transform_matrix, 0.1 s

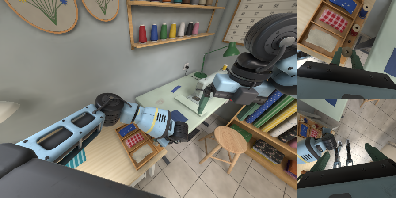R 402 -158 412, 0 0 -100, 0 -100 0, 110. L 450 34 86, 23 46 -86, 90 -44 1, 29. Base. Camera 142 19 653, 74 17 -65, 22 -97 0
right matrix: 1.000 -0.001 0.001 0.402 -0.001 -1.000 0.002 -0.158 0.001 -0.002 -1.000 0.412; gripper: 0.110
left matrix: 0.375 0.899 0.228 0.450 0.775 -0.439 0.456 0.034 0.510 0.006 -0.860 0.086; gripper: 0.029
base: 0.000 0.000 0.000

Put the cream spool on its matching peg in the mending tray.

right matrix: 1.000 -0.001 0.000 0.402 -0.001 -1.000 0.002 -0.158 0.000 -0.002 -1.000 0.412
left matrix: 0.375 0.899 0.227 0.451 0.774 -0.438 0.456 0.035 0.510 0.005 -0.860 0.085; gripper: 0.024
